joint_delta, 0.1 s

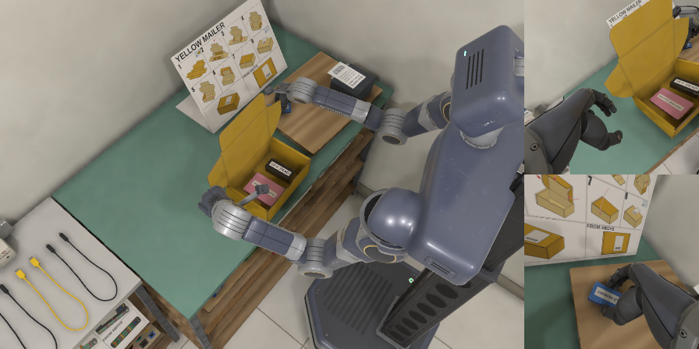R joints 14 35 -33 68 -12 -73 71, 631 -219 814, 15 13 -98, 67 -75 0, 34, tips 15 22 124, 24 71 125, 6 71 125, -10 40 60, -21 39 55. L joints 14 28 16 107 29 -108 -26, 473 268 963, 0 -21 -98, -96 26 -6, 36, tips 15 -21 124, 23 -72 125, 6 -72 125, -10 -40 66, -22 -40 59. Torso joints 591. Base. Camera 58 666 2039, 31 -43 -85, -81 -59 0

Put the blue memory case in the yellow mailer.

R500502501505502493497485t502521494i499487496m499489496r500501497l500500499 Lt500499500i500501500m500501500r500500500l500500500 B500500500
